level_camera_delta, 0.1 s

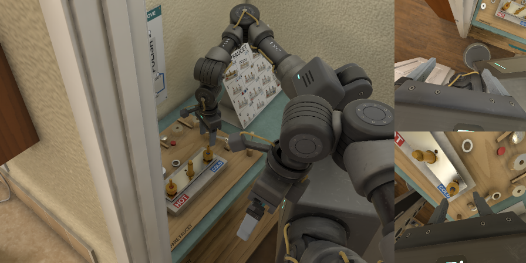R 33 982 998, 0 100 0, -47 0 88, 59. L 109 575 399, -21 98 2, 55 10 83, 110. Base. Camera 1129, 0 69 72, 100 0 0

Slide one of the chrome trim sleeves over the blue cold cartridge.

R491486551500510500504 L500500501 B500500500
